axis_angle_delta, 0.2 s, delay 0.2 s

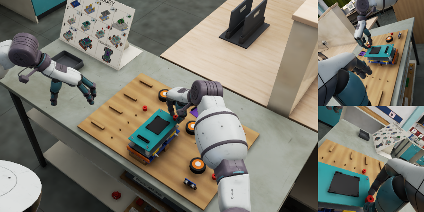R 873 -32 890, 1 6 -100, 34 94 6, 10, tips 22 37 153, 23 77 155, 9 56 87. L 636 259 985, 0 0 -100, -71 70 0, 113, tips 21 9 153, 34 -124 155, 9 -125 155. Base. Camera 111 -545 1905, 54 42 -72, 61 -79 0

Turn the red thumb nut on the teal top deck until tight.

right position: 0.0 0.0 -0.1; gripper: 0.0; thumb: -1.7 0.8 0.0; index: 1.6 -0.8 0.0; middle: 0.0 0.0 0.0
left position: 0.0 0.0 0.0; thumb: 0.0 0.0 0.0; middle: 0.0 -0.1 0.0
base: 0.0 0.0 0.0
